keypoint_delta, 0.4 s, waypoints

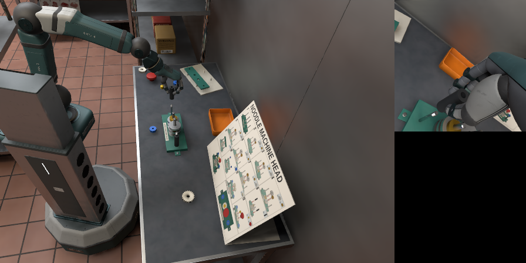R -60 712 887, 1 100 0, 100 -1 3, 11, tips 15 32 124, 25 59 126, 6 58 124. Base. Camera 883, 5 73 68, 100 -7 0

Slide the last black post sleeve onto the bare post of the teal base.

R500521493510500500487501498t502506499i498494498m500499500 B500500500
